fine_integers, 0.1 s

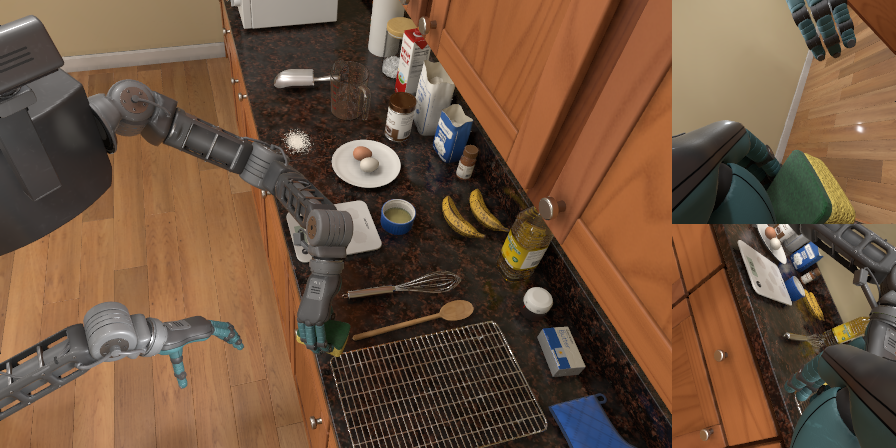R 524 18 125, 40 4 -91, 6 100 7, 96, tips 15 -12 123, 21 106 124, 4 106 125, -13 106 122. L 652 206 123, 36 1 -93, -24 97 -8, 46, tips 16 -12 125, 21 -73 126, 4 -73 126, -13 -69 122. Base. Camera 980 -219 1099, -39 52 -76, 76 65 5
52372,1751,12462,962,27236,772,9600,1475,-1250,12281,2130,10559,12427,390,10647,12530,-1256,10647,12159,65158,20566,12291,-3540,27506,-462,4564,1617,-1211,12486,2080,-7278,12576,397,-7270,12587,-1308,-6855,12240,0,0,0

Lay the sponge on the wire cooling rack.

52371,1772,12466,961,27235,769,9600,1478,-1268,12325,2126,10633,12410,396,10667,12528,-1249,10642,12207,66097,20942,12191,-4019,27436,-372,3050,1517,-1865,12475,2077,-6910,12523,416,-7084,12472,-1286,-6600,12182,3,2,1
